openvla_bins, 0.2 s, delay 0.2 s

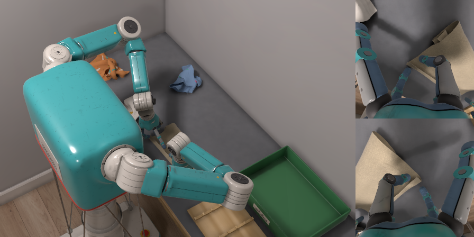R 27 214 1738, 10 57 81, -82 50 -26, 31, tips 0 -21 123, 96 0 108, 0 24 125, -97 0 108. L -105 61 1864, 12 59 80, 82 -51 25, 28, tips 0 21 123, 96 0 108, 0 -21 123, -94 0 111. Base. Camera 1484, 2 -65 -76

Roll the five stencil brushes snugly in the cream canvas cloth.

134 116 122 124 134 145 57 128 128 128 128 128 128 128 127 127 128 128 128 135 118 119 122 112 119 56 128 128 128 128 128 128 128 128 128 128 128 128 128 128 128
